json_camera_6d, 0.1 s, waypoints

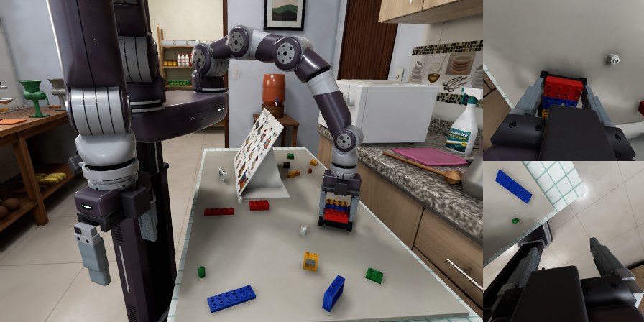R -181 144 408, 0 94 34, -35 32 -88, 94. L 278 151 751, -1 94 34, -94 -12 32, 72. Base. Camera 1262, 1 -94 -34
{"right": {"position": [-0.181, 0.144, 0.408], "rotation": [0.938, 0.122, -0.323, -0.345, 0.321, -0.882], "gripper": 0.094}, "left": {"position": [0.278, 0.151, 0.751], "rotation": [-0.341, 0.319, -0.884, -0.940, -0.124, 0.318], "gripper": 0.072}, "base": [0.000, 0.000, 0.000]}

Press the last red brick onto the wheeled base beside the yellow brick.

{"right": {"position": [-0.182, 0.144, 0.408], "rotation": [0.938, 0.127, -0.322, -0.346, 0.319, -0.882], "gripper": 0.094}, "left": {"position": [0.275, 0.133, 0.746], "rotation": [-0.349, 0.321, -0.880, -0.937, -0.122, 0.327], "gripper": 0.073}, "base": [0.000, 0.000, 0.000]}
